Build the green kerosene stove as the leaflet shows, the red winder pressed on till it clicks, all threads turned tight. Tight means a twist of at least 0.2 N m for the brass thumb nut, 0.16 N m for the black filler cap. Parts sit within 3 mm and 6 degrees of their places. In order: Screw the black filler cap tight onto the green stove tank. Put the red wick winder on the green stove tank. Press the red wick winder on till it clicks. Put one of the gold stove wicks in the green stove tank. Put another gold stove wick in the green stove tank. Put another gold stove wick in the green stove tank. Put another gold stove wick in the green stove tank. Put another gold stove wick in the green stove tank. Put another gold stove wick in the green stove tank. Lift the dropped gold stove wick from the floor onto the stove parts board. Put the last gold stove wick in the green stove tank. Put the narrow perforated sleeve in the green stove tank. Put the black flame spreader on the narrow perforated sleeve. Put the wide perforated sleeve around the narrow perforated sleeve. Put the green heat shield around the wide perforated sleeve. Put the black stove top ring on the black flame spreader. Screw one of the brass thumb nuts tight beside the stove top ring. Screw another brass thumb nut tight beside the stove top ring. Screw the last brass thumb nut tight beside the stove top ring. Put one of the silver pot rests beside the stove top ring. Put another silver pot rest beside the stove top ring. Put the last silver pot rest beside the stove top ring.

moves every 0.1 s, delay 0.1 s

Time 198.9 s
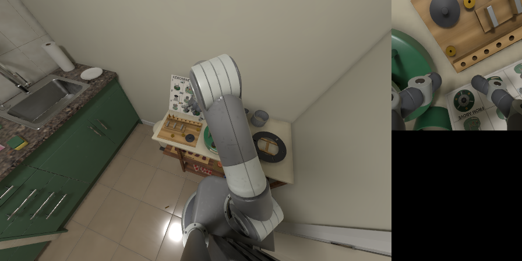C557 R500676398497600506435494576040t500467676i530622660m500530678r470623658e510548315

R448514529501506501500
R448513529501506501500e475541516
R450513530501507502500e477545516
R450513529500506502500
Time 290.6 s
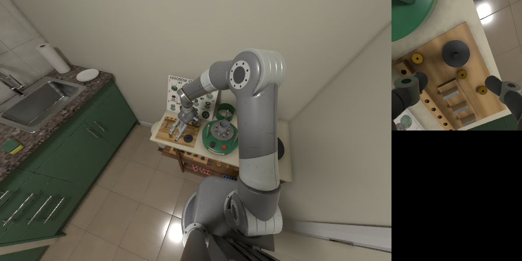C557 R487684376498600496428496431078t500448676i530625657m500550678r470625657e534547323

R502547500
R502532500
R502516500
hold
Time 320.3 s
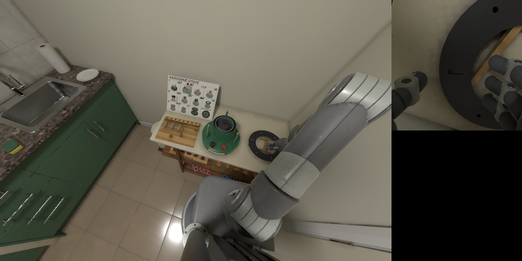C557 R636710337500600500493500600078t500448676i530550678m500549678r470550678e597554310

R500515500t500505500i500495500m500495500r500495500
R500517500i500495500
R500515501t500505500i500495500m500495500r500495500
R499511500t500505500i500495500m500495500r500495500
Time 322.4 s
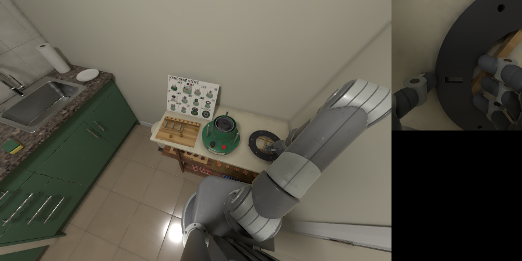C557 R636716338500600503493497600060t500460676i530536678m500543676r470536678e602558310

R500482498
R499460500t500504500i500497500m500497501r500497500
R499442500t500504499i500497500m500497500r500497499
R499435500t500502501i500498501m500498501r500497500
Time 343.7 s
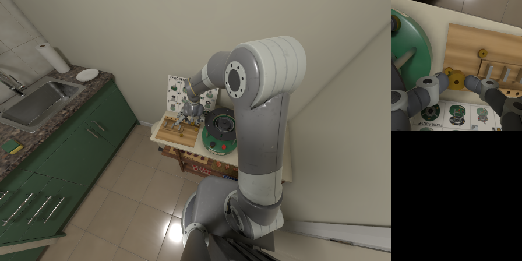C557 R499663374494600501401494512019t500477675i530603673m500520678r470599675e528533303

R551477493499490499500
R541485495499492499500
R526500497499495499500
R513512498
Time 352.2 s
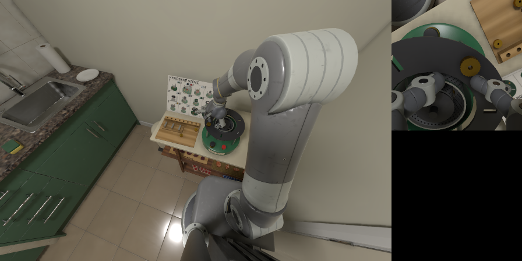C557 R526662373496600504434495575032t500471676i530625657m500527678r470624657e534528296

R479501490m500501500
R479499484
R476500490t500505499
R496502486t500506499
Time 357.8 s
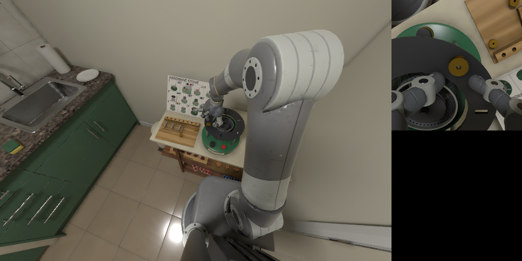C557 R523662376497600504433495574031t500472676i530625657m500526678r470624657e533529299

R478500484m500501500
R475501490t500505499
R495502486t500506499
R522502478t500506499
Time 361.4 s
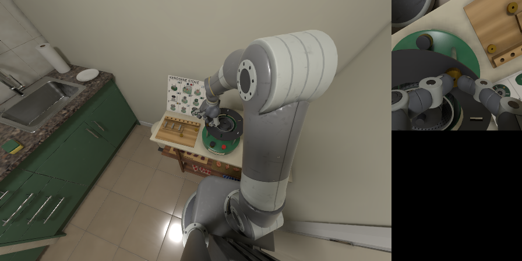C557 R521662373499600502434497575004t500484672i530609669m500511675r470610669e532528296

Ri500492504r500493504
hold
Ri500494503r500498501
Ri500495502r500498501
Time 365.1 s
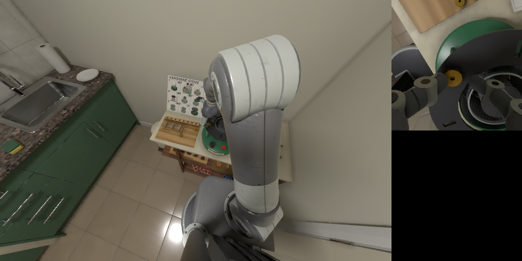C557 R522662372502600502569497572032t500472675i530624658m500528678r470622659e521530294

R499499499502451499500t500498501i500501499
R501499500501450500500t500504499i500502498r500503497
R500500500500451500500t500506499r500504496
R500500500500452500500e510499502
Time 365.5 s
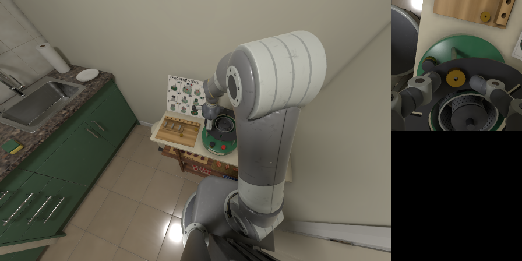C557 R521662371500600505502495600037t500467676i530623659m500528678r470622660e526528293

R500501500499451500500
R499503500498453499500
R500503501498470499500
R500501501499489500500
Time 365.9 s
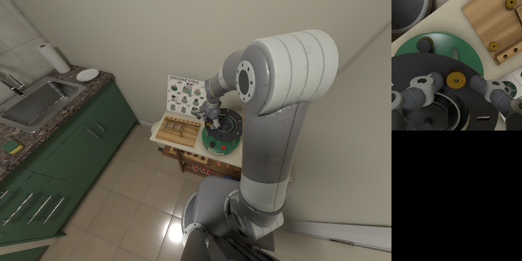C557 R521663371499600503437497577035t500470676i530623659m500528678r470622660e531528295

hold
hold
R500500500500503500500t500503500i500502498m500497500r500503497
R499500500500504500500t500505500m500496500
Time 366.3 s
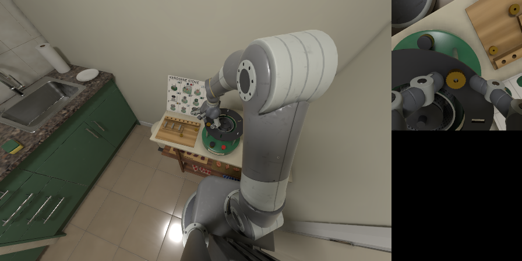C557 R521663371498600502434497575035t500470676i530623659m500528678r470622660e531528296

R499500500500501500500t500505500m500496500
R500499500500498500500t500505500m500496500
R501500500500498500500t500505500m500496500
Rt500499500m500496500
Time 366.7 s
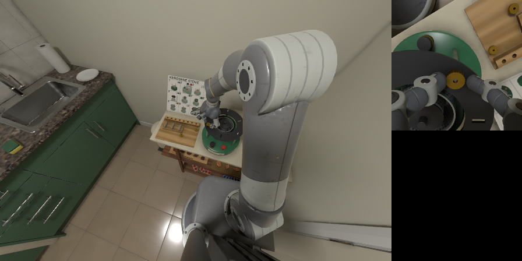C557 R521662371498600502434497575025t500475676i530622660m500523678r470621660e531528296

Rt500499500m500496500
Rm500495500
Rt500502500m500499500
R500500500t500512496i500501499m500486494r500502498
Rt500522491i500497502m500471486r500498501
Rt500528487i500493505m500462479r500495504
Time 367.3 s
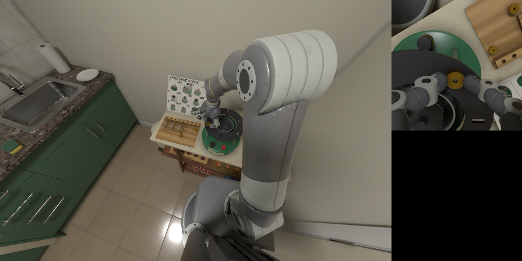C557 R521663371498600502434497575019t500476676i530621660m500518677r470620661e531528296

Ri500492506r500494505
R500500500t500526489i500495503m500464481r500495504
Rt500516493i500499501m500471484
Rt500516493i500501499r500497502
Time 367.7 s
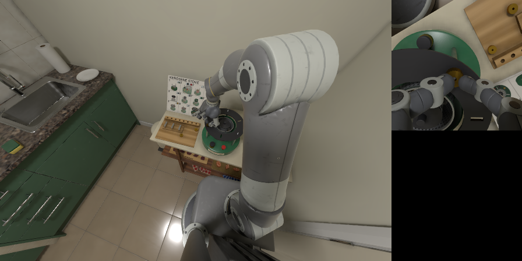C557 R520662372498600502434497575004t500485672i530607671m500512675r470612668e531528296

Rt500517493m500469483
hold
Rt500518492i500503498m500468482r500500499
hold
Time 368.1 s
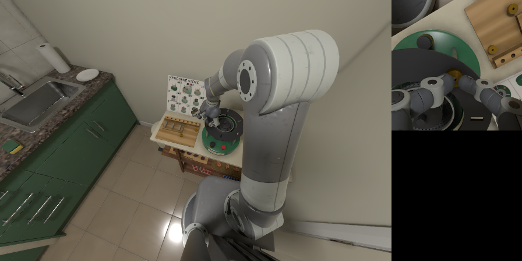C557 R520662372498600502434497575004t500485673i530604673m500512676r470607671e531528296

R501504499500502500500
R501504500500514500500
R501504500500528500500
R500504500500535500500
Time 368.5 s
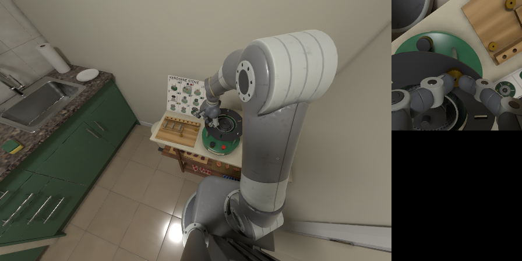C557 R521661372499600503450497587004t500485673i530605672m500512676r470602674e530528296

R500504499500533500500
R500505499500521501500
R499505499499509501500
hold
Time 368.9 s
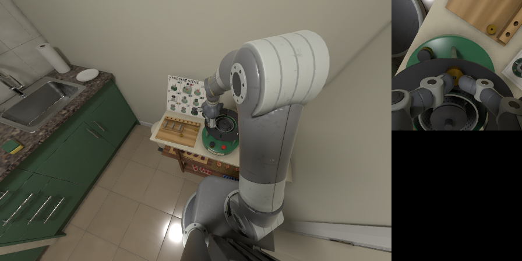C557 R521661372499600503478497598005t500484673i530606672m500513676r470602674e528528295

hold
hold
R499505498500501500500
hold
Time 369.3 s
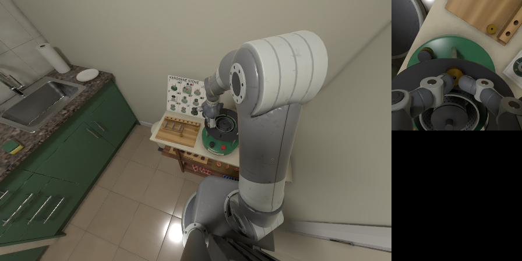C557 R521661372499600503479497598005t500484673i530606672m500512676r470602674e528529295

R499505498500503500500
R499506498500513500500
R499506499500523500500
R499506499500518500500
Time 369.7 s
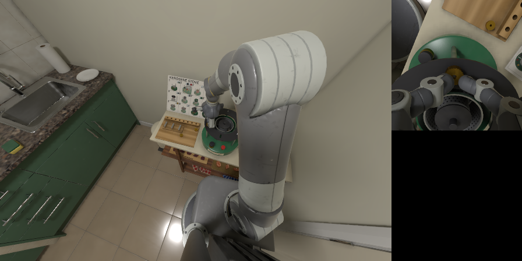C557 R521661372500600503491497600005t500484673i530606672m500513676r470602674e527529295

R498506499500508501500
hold
hold
hold
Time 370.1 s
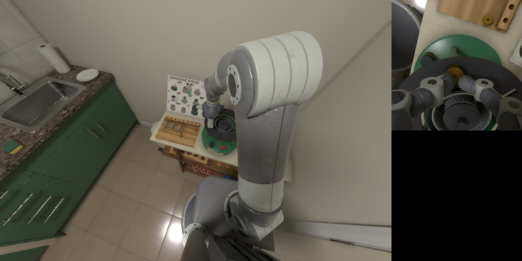C557 R521661372500600503502497600004t500485673i530606672m500512676r470602674e526529295

hold
hold
hold
hold
R498505499t500516492i500504497m500471483r500506497
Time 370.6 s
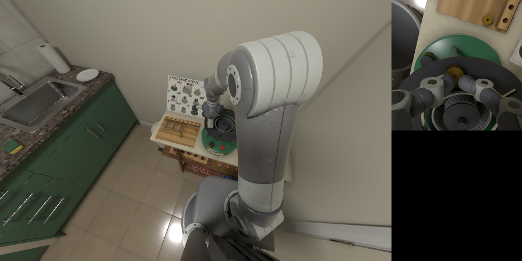C557 R521661372500600503502497600004t500485673i530606672m500512676r470602674e527529295

R498504499t500506497i500510493m500486492r500513491
Rt500492502i500517487m500506500r500518487
Rt500486503m500515502r500513490
Rt500484504i500509492m500517503r500509492
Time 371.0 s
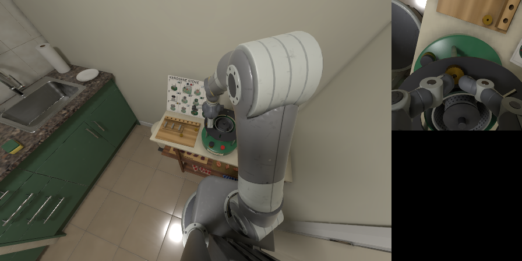C557 R521661372500600503502497600010t500483672i530618663m500517676r470618663e527529295

R499503498500497500500t500482504i500508493m500512502r500507494
R498503496501479500500t500482505i500505496m500504501
R498502497502461500500t500487503
R499501499501453500500t500499500i500502498
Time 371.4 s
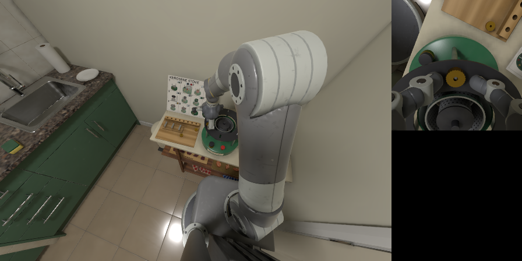C557 R521662372499600504480496598038t500467676i530623659m500528678r470625657e528528295

R500503501499455499500t500504499
R500503502498472499500t500506499e501503506
R500501501499491500500i500501499
R499500499
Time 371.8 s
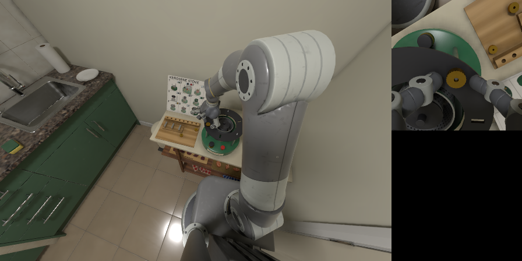C557 R520663372499600502433498575036t500469676i530624657m500528678r470625657e531529296

hold
hold
hold
hold
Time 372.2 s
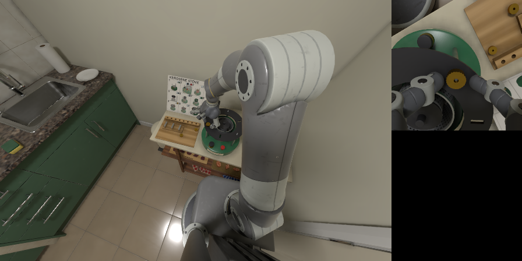C557 R520663372498600502434497575034t500470676i530625657m500528678r470625657e531529296

hold
hold
R499501500500502500500t500505500m500495500
R499500500500503500500
R499500500500500500500t500505500m500495500
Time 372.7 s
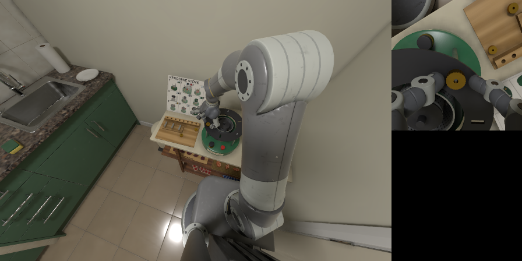C557 R520663372498600502435497576030t500472676i530625657m500526678r470625657e531529296

R500500500500497500500t500505500m500495500
Rt500501500m500495500
Rm500495500
Rt500506498i500499501m500493497r500499501
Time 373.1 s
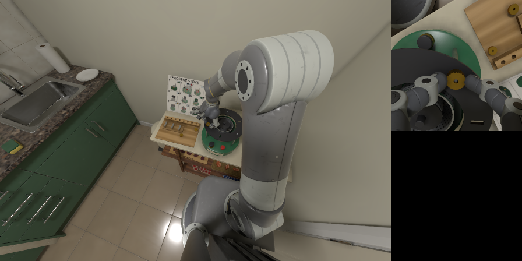C557 R520663372498600502434497575023t500474676i530625657m500520679r470625657e531529297

Rt500517494i500494505m500478491r500496503
R500500500t500527489i500493506m500466482r500493506
Rt500529487i500492506m500462479r500493506
Ri500492506m500461479r500492506
Ri500492506r500492506
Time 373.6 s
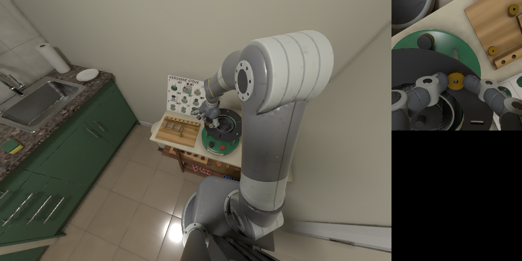C557 R520663372498600502434497575018t500477676i530618662m500519678r470619662e531529297

Ri500492505r500492506
Ri500492505r500492505
Ri500492505r500492505
Ri500492505
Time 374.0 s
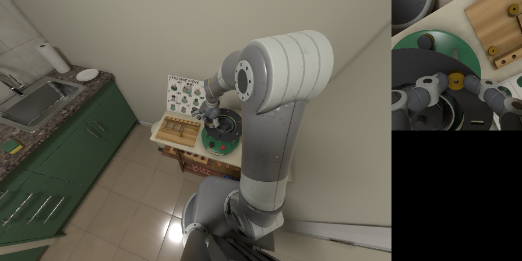C557 R520663372498600502434497575018t500477676i530608669m500519678r470610669e531529297

Ri500492505r500494503
hold
Ri500496502r500495502
Rr500495502
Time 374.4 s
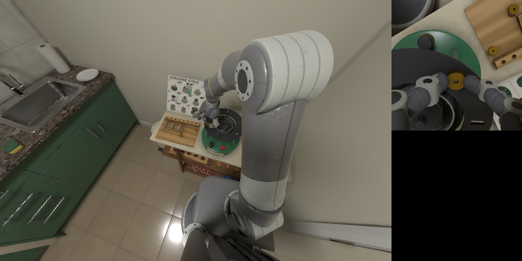C557 R520663372498600502434497575018t500477676i530599675m500519678r470601673e531529297

Rr500495502
hold
R500499500i500499500r500497501
hold
R500499500500502500500i500498500
R500499500500514500500
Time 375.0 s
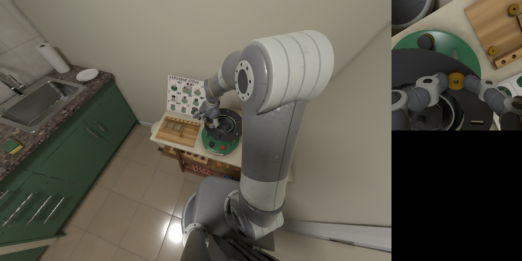C557 R520663372498600502434497575018t500477676i530596676m500519678r470594676e531529296

R500499500500527500500
R500499500500533500500
R501500501500532500500
R500502500500520500500
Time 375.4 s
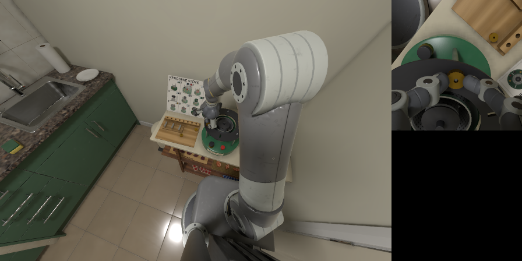C557 R520662372499600503468497595017t500478675i530594676m500518677r470594676e529529296

R500505499t500522490m500469483r500501500
Rt500518492i500501500m500469483
Rm500468482r500501500
R500506498500503500500t500519491
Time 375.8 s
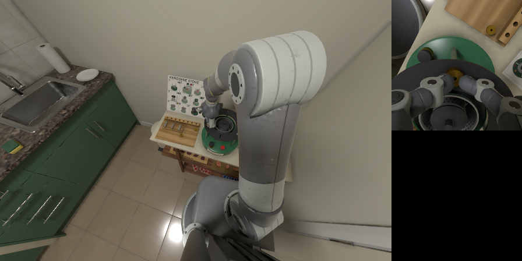C557 R520661372500600503479497598005t500484673i530595676m500513676r470595676e528529295

R500506498500514500500i500499500
R500506498499523500500
R499507498499517500500
hold
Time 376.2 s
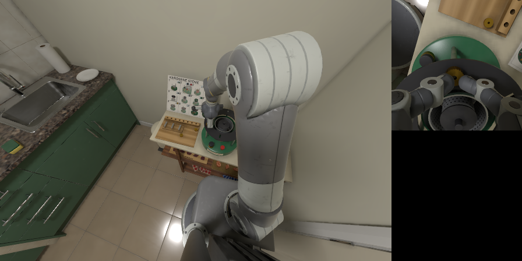C557 R520661372500600503500497600005t500485673i530594676m500513676r470595676e526529295

hold
hold
R499506498t500517493i500502499m500471484r500501499
R499505498t500506498i500513494m500486493r500512494
Rt500492502i500519490m500506500r500521488
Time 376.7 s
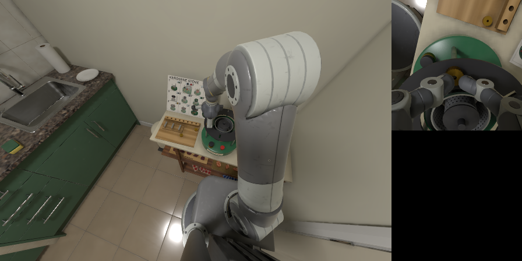C557 R520661372500600503502497600005t500485673i530596675m500513676r470596676e526529295

Rt500486503i500522486m500515502r500519488
Rt500483504i500518487m500517503r500516489
R499504498500497500500t500481504i500512490m500512502r500512491
R499504496501479500500t500481505m500504501
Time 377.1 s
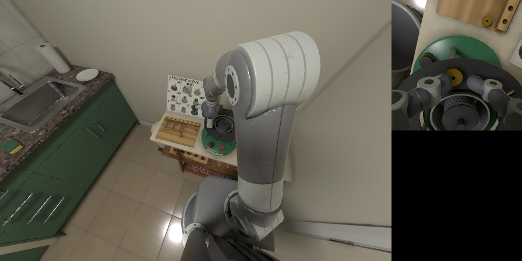C557 R520661372500600503502497600022t500481673i530620660m500526678r470619661e526529295

R499504496502460500500t500481504
R500501500501452500500t500494501m500499500
R500501501498454500500t500503500i500501500r500502498
R500502501498472499500t500506499
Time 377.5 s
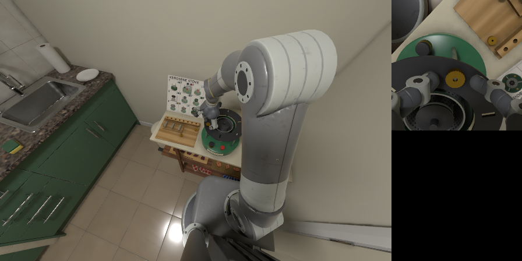C557 R520662372498600504447496584041t500464677i530624657m500528678r470623659e530528295

R500501501499491500500t500506499
hold
hold
hold
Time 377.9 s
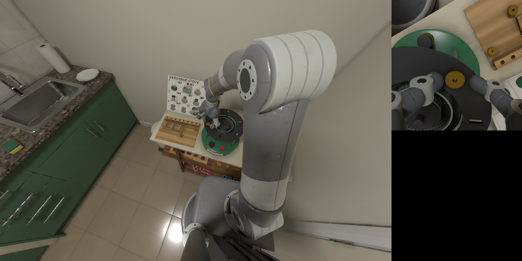C557 R520662372498600502433497575035t500470676i530625657m500528678r470623659e532529297

hold
R500500499500502500500t500505500m500495500r500502498
R500500499500504500500
R499500499501501500500t500505500m500495500
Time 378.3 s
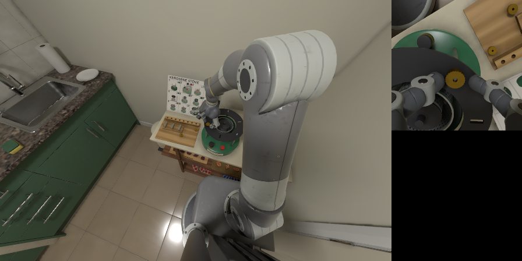C557 R520663372498600502435497576030t500472676i530625657m500526678r470622659e532529297

R499500500501497500500t500505500m500495500
R500499500500497500500t500499500m500495500
R500500500t500499500m500495500
Rm500499500
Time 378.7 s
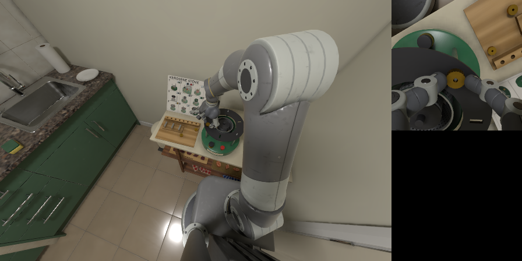C557 R520662372498600502434497575023t500474676i530625657m500520678r470622660e532528296

Rt500512497i500498502m500487495r500501499
Rt500522492i500495505m500473487r500498502
Rt500529487i500491507m500462479r500494505
Ri500491507r500492506
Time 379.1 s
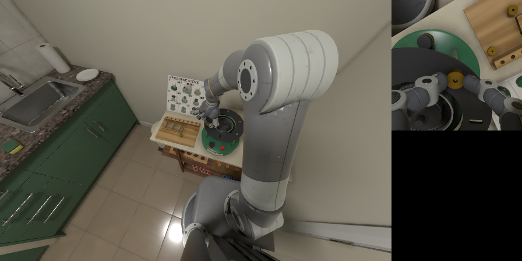C557 R520662372498600502434497575018t500477676i530621660m500518677r470620661e532528296

Ri500492506m500462480r500492506
Rt500519492i500492505m500470484r500494504
Ri500492505m500470484
Rt500517493i500492505m500469483
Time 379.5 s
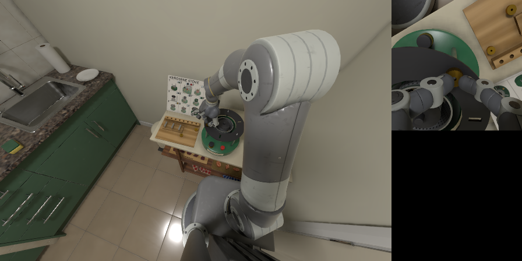C557 R520661372498600502434497575005t500484672i530610668m500512675r470607671e532528296

Rt500518492i500492505m500468482r500503498
Ri500492505
Ri500493504r500503498
hold
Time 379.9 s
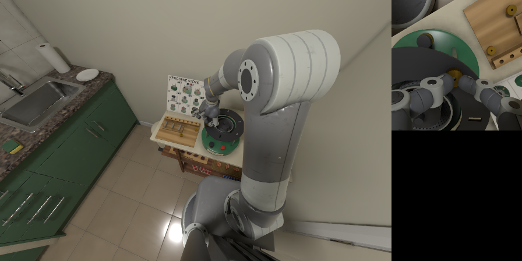C557 R520661372498600502434497575004t500484673i530601674m500512676r470605672e532528296

hold
R500504500500514500500e492501501
R500504500500529500500
R500505500500535500500
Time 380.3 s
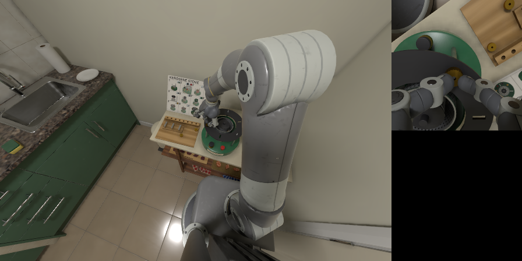C557 R520662372499600503445497583004t500484673i530598675m500511675r470605672e530528296

R500505499499533500500
R500505499499521500500
R499505499500509500500
hold
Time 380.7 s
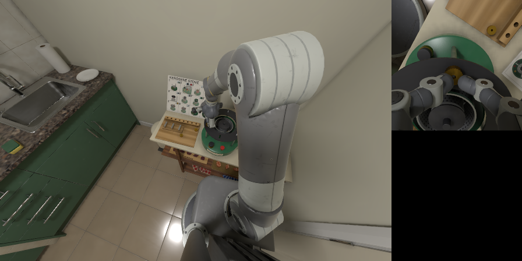C557 R520661372500600502478498598005t500484673i530598675m500512676r470605672e527529296

hold
hold
hold
hold
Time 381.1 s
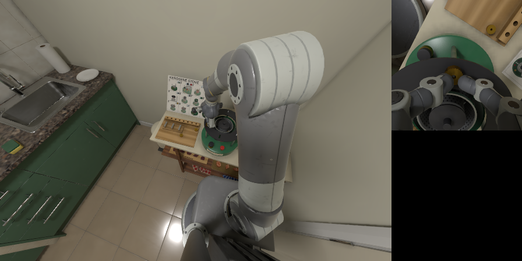C557 R520661373500600503479497598005t500484673i530598675m500512676r470605672e527529295

R499506498500514501500
R499506498500524501500
R498506498500519500500
hold
